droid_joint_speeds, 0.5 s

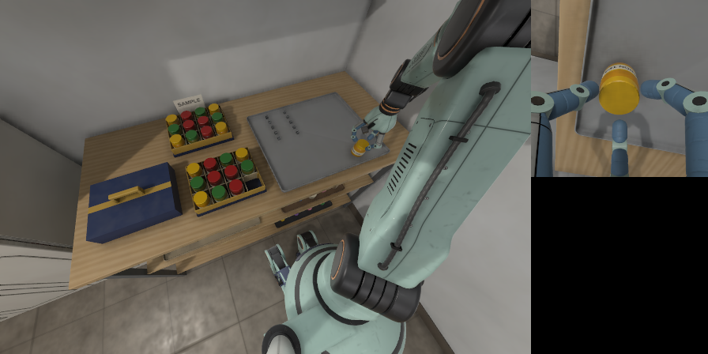R joints 47 21 105 10 48 -38, 305 -346 897, -1 0 -100, 96 -27 -1, 50, tips 0 -32 146, 29 16 146, -29 17 146. Torso joints 203. Base. Camera 36 185 1433, 44 -19 -88, -39 -92 0

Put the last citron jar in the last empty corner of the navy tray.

[0.00, 0.03, 0.01, 0.01, -0.05, -0.01, 0.71, 0.000, 0.011, -0.001, -0.010, -0.004, -0.002, 0.013, -0.008, -0.003, 0.000, 0.000, 0.000, 0.000]
